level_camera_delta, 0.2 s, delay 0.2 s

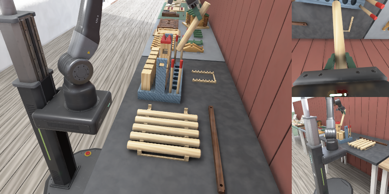R 275 243 1113, 56 83 4, -1 -4 100, 33. Base. Camera 1454, 1 56 83, 100 -1 0

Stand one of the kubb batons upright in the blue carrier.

R458524579498496467468 B500500500
